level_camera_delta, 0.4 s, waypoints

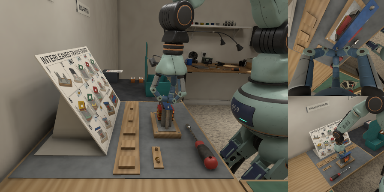R 85 193 535, 0 100 0, 99 1 12, 5, tips 0 -10 132, 9 5 132, -9 5 132. Base. Camera 311, 1 31 95, 100 -3 0

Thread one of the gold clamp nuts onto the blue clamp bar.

R502506503501495499495t500502499i496498497m504498497 B499499500
